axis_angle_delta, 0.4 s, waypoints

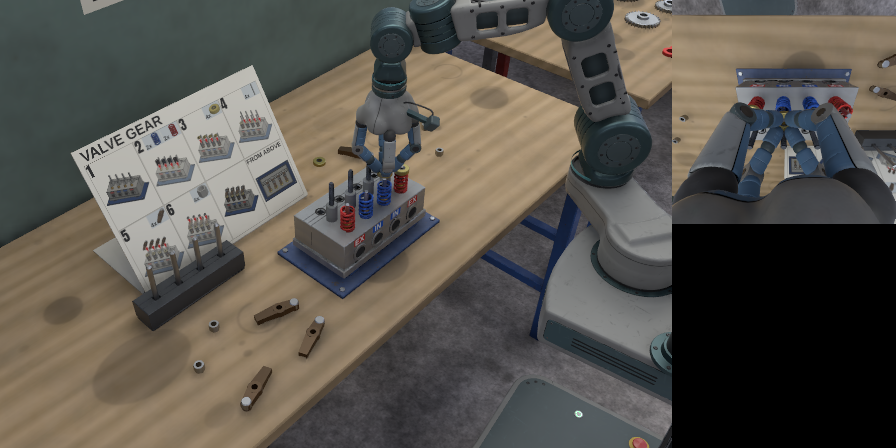R 520 102 193, 0 0 -100, 79 61 0, 11, tips 0 -15 155, 15 0 156, 0 15 156, -15 0 156. Base. Camera -34 1019 996, 44 -60 -67, -81 -58 -1

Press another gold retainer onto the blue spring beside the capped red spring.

position: 0.0 -0.1 -1.0; gripper: 0.0; thumb: 0.0 0.8 -0.4; index: -1.6 0.0 -0.9; middle: 0.0 -1.6 -0.9; ring: 1.6 0.0 -0.9
